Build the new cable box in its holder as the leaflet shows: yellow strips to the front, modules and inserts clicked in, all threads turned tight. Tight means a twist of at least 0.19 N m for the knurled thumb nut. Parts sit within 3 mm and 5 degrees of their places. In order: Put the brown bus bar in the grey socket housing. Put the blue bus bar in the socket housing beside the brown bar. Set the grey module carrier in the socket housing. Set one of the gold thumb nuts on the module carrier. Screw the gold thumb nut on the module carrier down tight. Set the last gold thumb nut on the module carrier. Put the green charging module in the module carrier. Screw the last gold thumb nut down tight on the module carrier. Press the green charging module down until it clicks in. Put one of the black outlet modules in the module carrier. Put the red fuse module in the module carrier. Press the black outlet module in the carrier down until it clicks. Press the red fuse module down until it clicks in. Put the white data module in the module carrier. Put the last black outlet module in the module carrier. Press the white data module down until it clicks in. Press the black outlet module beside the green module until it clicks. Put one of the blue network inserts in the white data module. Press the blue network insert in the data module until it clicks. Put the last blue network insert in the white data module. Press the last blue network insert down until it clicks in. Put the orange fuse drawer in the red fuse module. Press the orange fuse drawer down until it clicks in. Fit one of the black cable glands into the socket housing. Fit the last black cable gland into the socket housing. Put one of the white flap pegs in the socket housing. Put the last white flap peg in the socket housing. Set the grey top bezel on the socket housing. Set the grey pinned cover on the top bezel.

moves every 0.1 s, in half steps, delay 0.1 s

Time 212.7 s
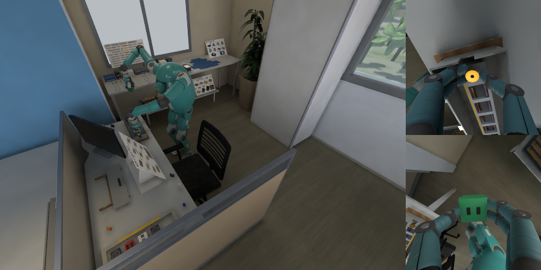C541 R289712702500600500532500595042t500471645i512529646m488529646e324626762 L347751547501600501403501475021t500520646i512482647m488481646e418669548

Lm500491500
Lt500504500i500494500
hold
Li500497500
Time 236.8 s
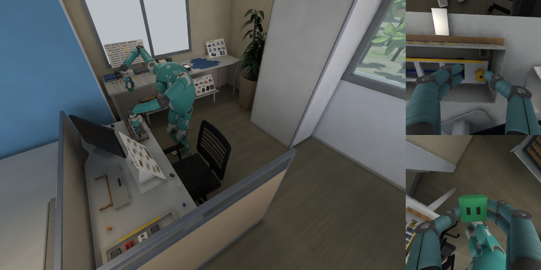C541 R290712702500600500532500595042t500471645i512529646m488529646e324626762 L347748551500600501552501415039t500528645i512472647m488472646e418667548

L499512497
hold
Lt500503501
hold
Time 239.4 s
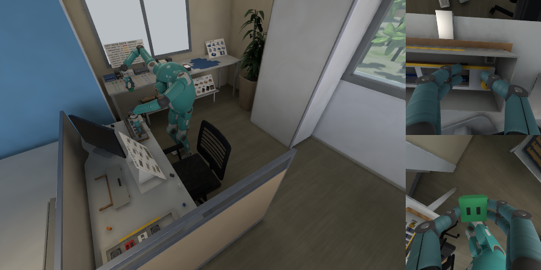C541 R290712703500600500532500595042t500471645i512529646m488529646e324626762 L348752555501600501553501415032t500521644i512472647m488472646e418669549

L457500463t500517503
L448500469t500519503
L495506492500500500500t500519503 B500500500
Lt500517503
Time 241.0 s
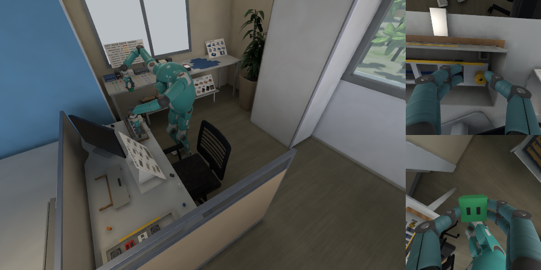C541 R290712702500600500531500595042t500471645i512529646m488529646e324626762 L348749552500600500553500415038t500527645i512471646m488472646e419667548

L492512490t500503501
L497514493t500505501
L499512497
Lt500506502
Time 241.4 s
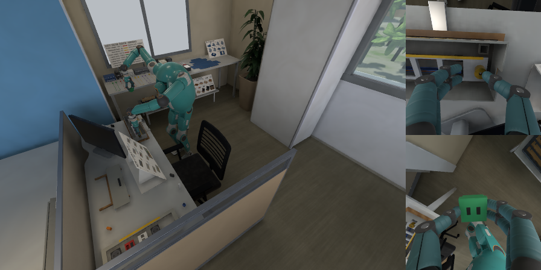C541 R290712702500600500531500595042t500471645i512529646m488529646e324626762 L346749550500600500552500415036t500525644i512471646m488472646e417668549

L501512498t500507502
Lt500508503
Lt500509503
L502512497t500509503
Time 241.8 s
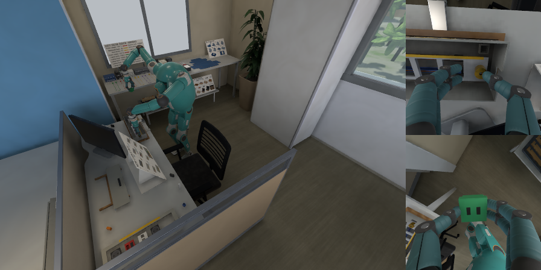C541 R290712702500600500531500595042t500471645i512529646m488529646e324626762 L346749550500600499552499415037t500526644i512471646m488472646e417668549

Lt500510503
Lt500510503
Lt500511503
Lt500511503
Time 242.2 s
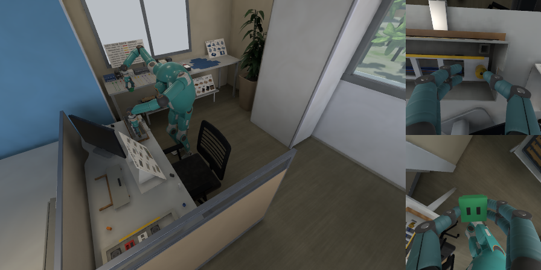C541 R290712702500600500531500595042t500471645i512529646m488529646e324626762 L345749550500600499552499415038t500527645i512471646m488472646e417668549

Lt500511503
L497514493t500512503
L482514494
L473514498
L473514507t500510502
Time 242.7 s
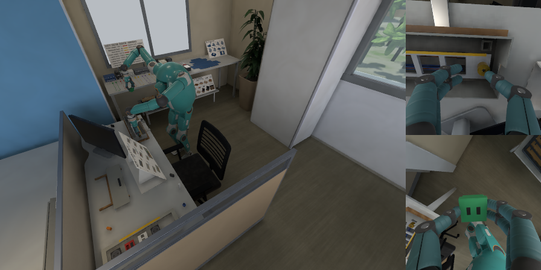C541 R290712702500600500531500595042t500471645i512529646m488529646e324626762 L343749550500600499552499415043t500532646i512471646m488472646e415668551

L477510519
L485500529t500498499
L498498531t500495499
L508500533t500491499
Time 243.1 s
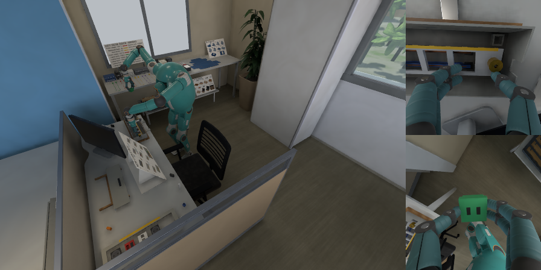C541 R290712702500600500531500595042t500471645i512529646m488529646e324626762 L339750554500600499552500415053t500542647i512471646m488472646e410670553

L522502529t500489499
L536504521t500490498
L537500504t500495498
L529500490t500497499
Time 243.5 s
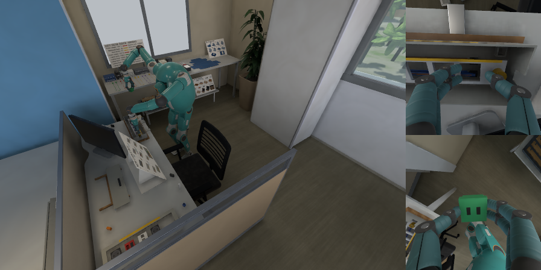C541 R290712702500600500531500595042t500471645i512529646m488529646e324626762 L343750559500600500552500414040t500529646i512471646m488472646e413669552

L523502481
L514502473t500502501
L504502465t500506501
L494500464t500508502
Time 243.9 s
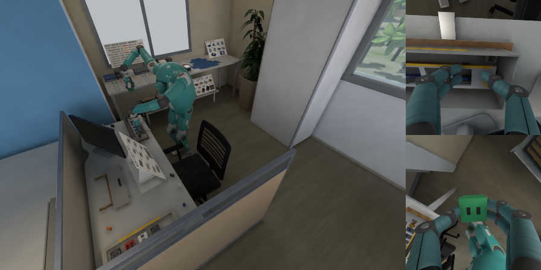C541 R290712702500600500531500595042t500471645i512529646m488529646e324626762 L347750556500600501552501415032t500521643i512471646m488472646e418668549

L485500463t500513503
Lt500517504
Lt500521505
Lt500524505
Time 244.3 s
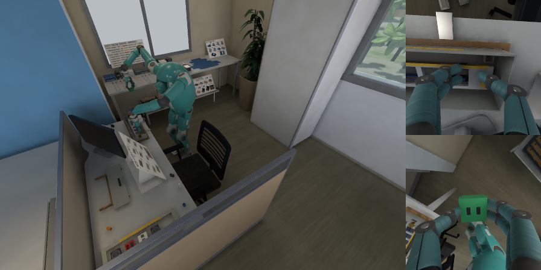C541 R290712703500600500531501595042t500471645i512529646m488529646e324626762 L348751555502600502553501415028t500517642i512471646m488472646e417669550

Lt500526505
Lt500529504
Lt500530504
Lt500532504
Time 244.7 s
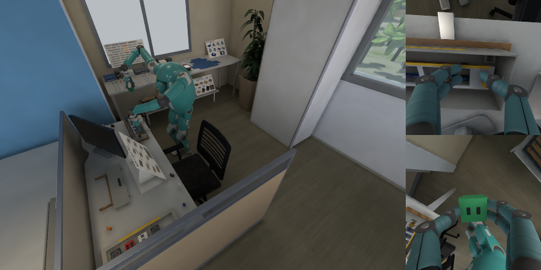C541 R290712703500600500531501595042t500471645i512529646m488529646e324626762 L347750555502600502553501415031t500519643i512471646m488472646e417669550

Lt500533503
Lt500533503
Lt500534503
Lt500534503
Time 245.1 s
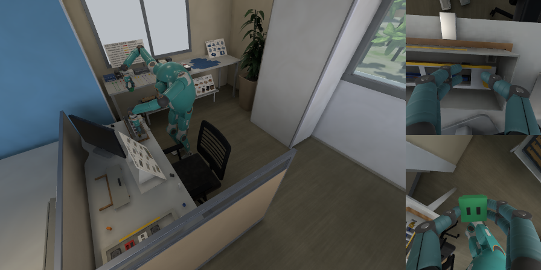C541 R290712703500600500531501595042t500471645i512529646m488529646e324626762 L347750556502600502553501415034t500522643i512471646m488472646e417669550

Lt500524504i500501500m500501500
L490498454t500506503i500505500m500504500
L491492453t500502502
L490486454495524504500t500503502i500504500m500504500
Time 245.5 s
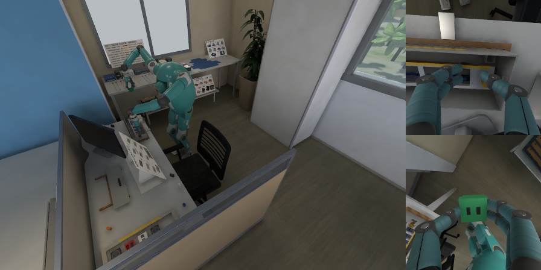C541 R290712703500600500531500595042t500471645i512529646m488529646e324626762 L348750555502600502553501415027t500518643i512474646m488474646e417669550

L488480458495554504500t500506502i500501500m500501500
L486478457494572506500t500511503i500502500m500502500
L483486462497580505500t500516505
L489510472499570502500t500521507
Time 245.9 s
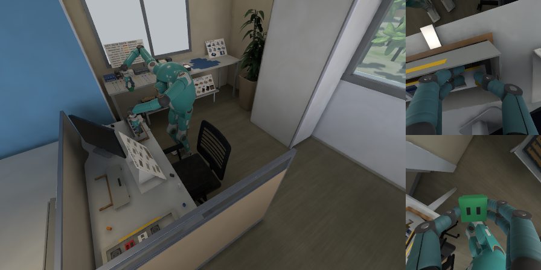C541 R290711702499600500531501595042t500471645i512529646m488529646e325626762 L349747550502600501519501402014t500508639i512478646m488477646e419667548

L479512476498560508500t500527509
L477518484497542510500t500531509
L485526498t500525505i500496501
L498518499t500510501i500499500
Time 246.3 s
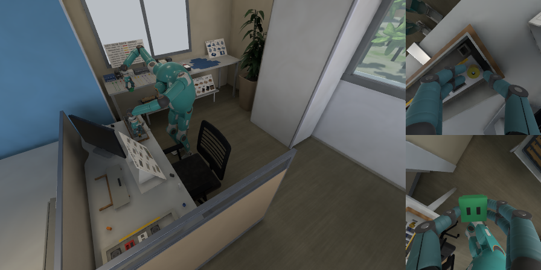C541 R290712702500600500532500595042t500471645i512529646m488529646e324626762 L347750547501600501485501401033t500528647i512479646m488477646e418668549

Lt500505500
Lt500501500
Lt500499500
Lt500498500
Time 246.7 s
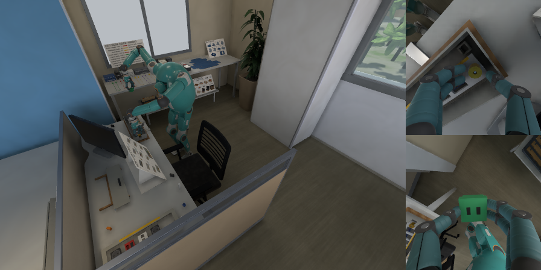C541 R290712702500600500532500595042t500471645i512529646m488529646e324626762 L346751548500600500483500401037t500531647i512478646m488477646e417669549

Lt500497500
Lt500498499i500501500
Lt500493499i500504500m500504500
Lt500493499
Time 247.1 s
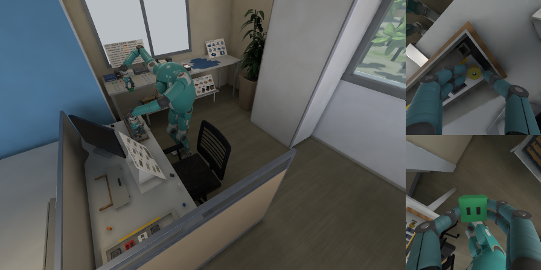C541 R290712702500600500531500595042t500471645i512529646m488529646e324626762 L347752548500600500483500401031t500526646i512478646m488478646e418669549

Lt500494500i500504501m500504501
Lt500495500i500504501m500504501
Lt500500499i500505500m500505500
Lt500501500i500506500m500506500
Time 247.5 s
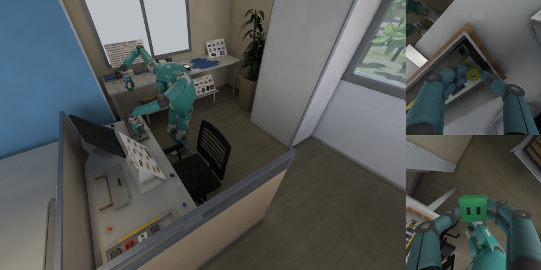C541 R290712702500600500531500595042t500471645i512529646m488529646e324626762 L347752547500600500484500401020t500520646i512483647m488483647e418669549

Li500501500m500506500
Lm500506500
L499500497t500492497i500507497m500505497
Lt500481493i500516494m500512494
Lt500473487i500523490m500520490
Lt500473486i500523489m500521490
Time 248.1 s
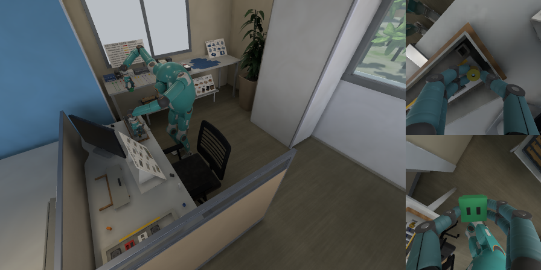C541 R290712702500600500531500595042t500471645i512529646m488529646e324626762 L347752547500600500484500401015t500519645i512486647m488487647e418670549

Li500524488
Lt500474487i500524489
hold
L500498500500502500500
L500498500500524500500
L500498500500556500500
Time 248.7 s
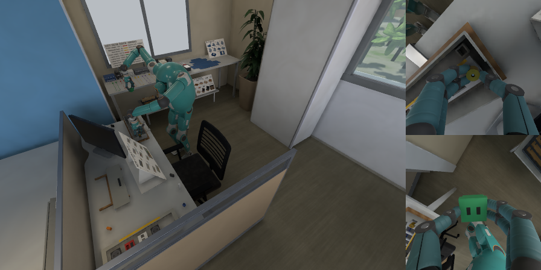C541 R290712702500600500531500595042t500471645i512529646m488529646e324626762 L347752547500600500483500401013t500517645i512486647m488488646e418670549

L499498502500574500500
L497498501498580499500
L497498501498580499500
L497498501500578500500
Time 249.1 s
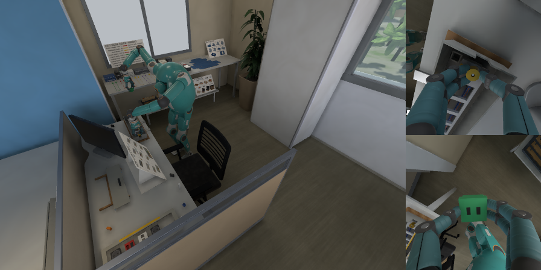C541 R290712702500600500531500595042t500471645i512529646m488529646e324626762 L347752547501600500437501422013t500517645i512486647m488489646e418669549

L497498501500578500500
L497498501500576500500
L497498501500556500500t500475487i500526488
L497498501499524502500
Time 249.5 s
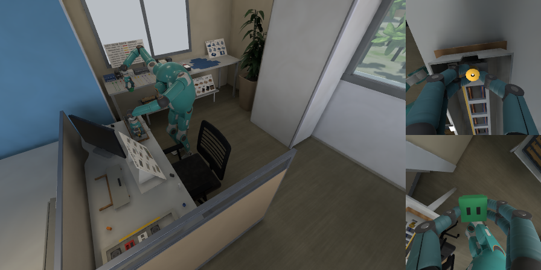C541 R290712702500600500531500595042t500471645i512529646m488529646e324626762 L347752547501600500405501470013t500517645i512485647m488489646e417669549

hold
L497498498
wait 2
Lt500483493i500518493m500512495
Lt500496499i500505499m500503499
Lt500501500i500499500m500499500
Lt500502500i500498500m500498500
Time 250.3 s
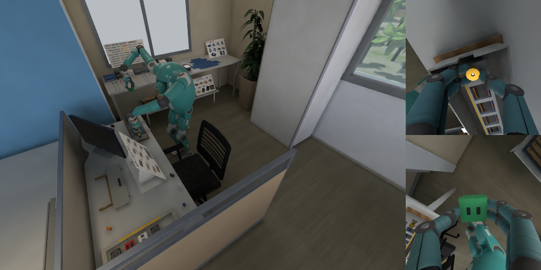C541 R290712702500600500531500595042t500471645i512529646m488529646e324626762 L347752548501600500402501480014t500517645i512484648m488489646e417669549

Lt500503499i500498499m500498499
Lt500505500i500496499m500495499
Lt500503501i500496499m500492500
Li500497499m500492500
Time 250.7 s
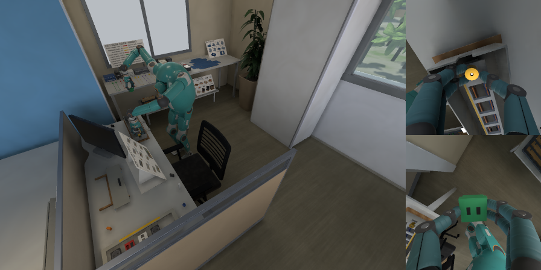C541 R290712702500600500531500595042t500471645i512529646m488529646e324626762 L347752548500600500402500480021t500521644i512480647m488484646e417669549

Li500499500
Lm500499500
L502500501500488500500i500501500
L500500500502448501500
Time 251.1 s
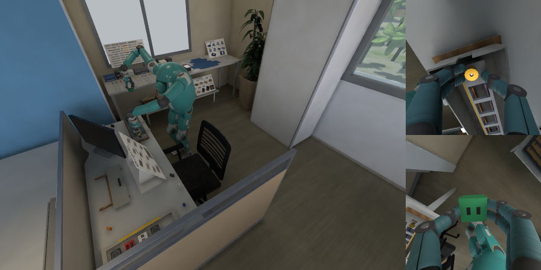C541 R290712702500600500531500595042t500471645i512529646m488529646e324626762 L347752547500600500402500480028t500522645i512477647m488477646e417669549

L501500498502412501500
L501500498500398500500
L501500498500412500500
L501500498500450500500
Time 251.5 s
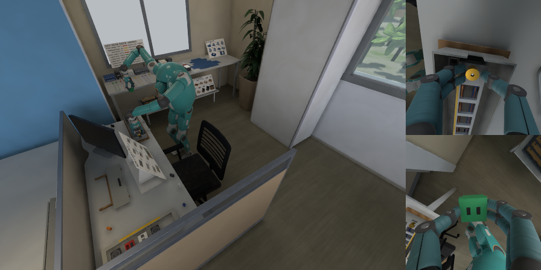C541 R290712702500600500531500595042t500471645i512529646m488529646e324626762 L347752547500600500428500431027t500522645i512478647m488478646e418670549

hold
L500498500500498500500
hold
hold
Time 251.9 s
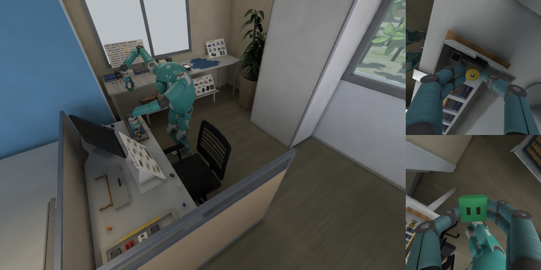C541 R290712702500600500531500595042t500471645i512529646m488529646e324626762 L347752547500600500445500416027t500522645i512478647m488478646e418670549

Lt500495500i500505500m500505500
hold
Lt500495500i500505500
Lt500500499i500505500m500505500
Li500501500
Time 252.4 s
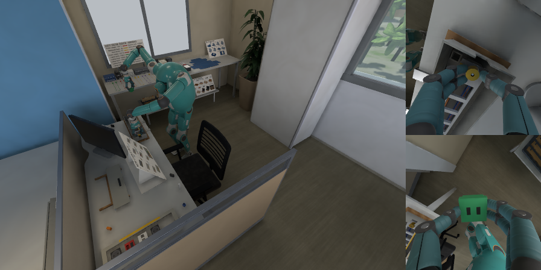C541 R290712702500600500531500595042t500471645i512529646m488529646e324626762 L347752547500600500445500417019t500519646i512482647m488482646e418670549

Lm500505500
Lt500498500i500503499m500501500
Lt500487496i500511496m500508497
Lt500479491i500517493m500514493
hold
Li500517494m500514495
Lt500482492m500512495
Li500517493
hold
L500500500500508500500
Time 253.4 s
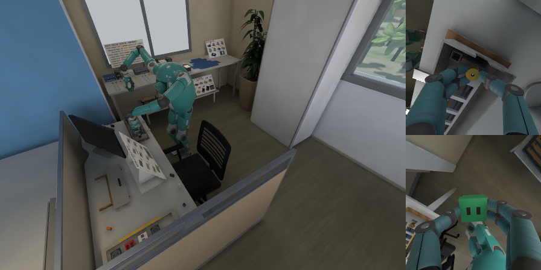C541 R290712702500600500531500595042t500471645i512529646m488529646e324626762 L347752547500600500445500417014t500517645i512484647m488487646e418670549

L500500500500534500500
L500498500500558500500t500481492i500518493m500512495
L500498500500568500500t500478490i500520492m500514494
L500500500500570500500t500476488i500523490m500516493
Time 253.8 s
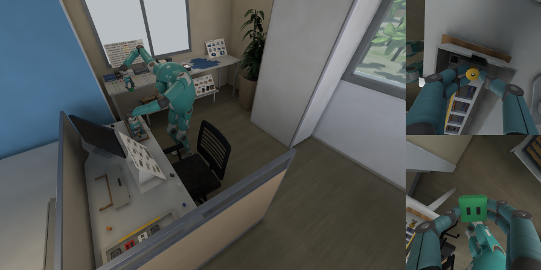C541 R290712702500600500531500595042t500471645i512529646m488529646e324626762 L347752547500600500427501432013t500517644i512484647m488488645e418670549

L500500500500568500500t500475487i500525489m500517493
L498498499500560500500m500516493
L498498499500536500500i500525488m500515493
hold
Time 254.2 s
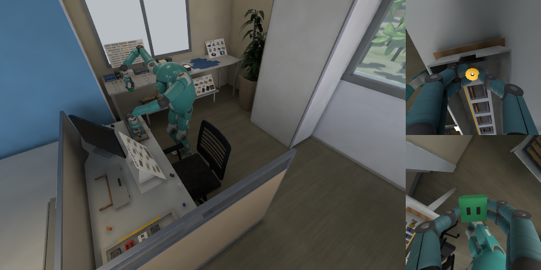C541 R290712702500600500531500595042t500471645i512529646m488529646e324626762 L347752548501600501403501475012t500516644i512483647m488490645e417670549

hold
Lt500478489i500523490m500513494
Lt500490496i500511497m500506498
Lt500501500i500499500m500499500
Lt500502500i500499500m500498500
Lt500503500i500498500m500497500
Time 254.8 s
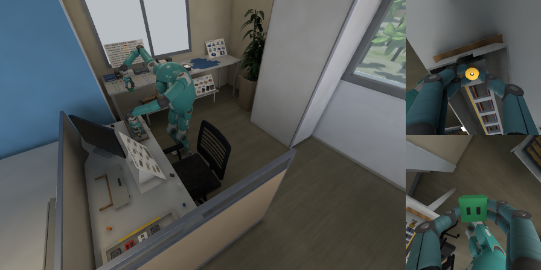C541 R290712702500600500531500595042t500471645i512529646m488529646e324626762 L347752548501600501402501480015t500517645i512481648m488488646e417670549

Lt500504500i500498500m500497500
Li500498499m500497500
Lt500501500i500498499
Lm500499499
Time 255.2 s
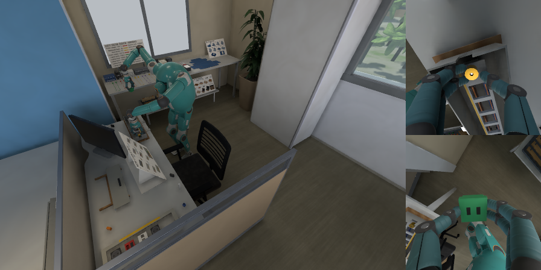C541 R290712702500600500531500595042t500471645i512529646m488529646e324626762 L347751547500600500402500480023t500521645i512478647m488484646e417670549

Lt500499500m500499499
hold
L500500500499474502500e498492499
L501500498499438502500
L501500498500418500500m500501500
L503502499500414500500
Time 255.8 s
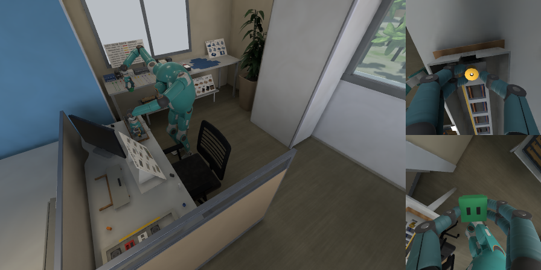C541 R290712702500600500531500595042t500471645i512529646m488529646e324626762 L347751547500600500409500459022t500520645i512477647m488483645e417668549

L500500500500440500500
hold
L500500500500496500500
hold
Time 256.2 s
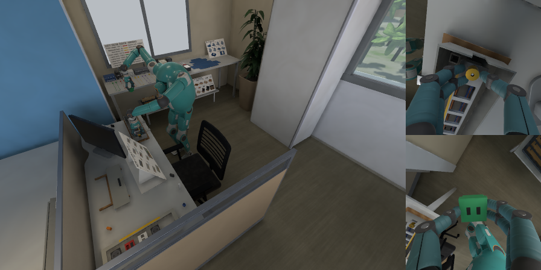C541 R290712702500600500531500595042t500471645i512529646m488529646e324626762 L347752547500600500435500424022t500520645i512477647m488484645e417669549

Lt500501501i500502500m500498502
Lt500497501i500505500m500501502
Li500505500m500503501
Lt500495500i500505500m500505500
Lt500501500i500505500m500506500
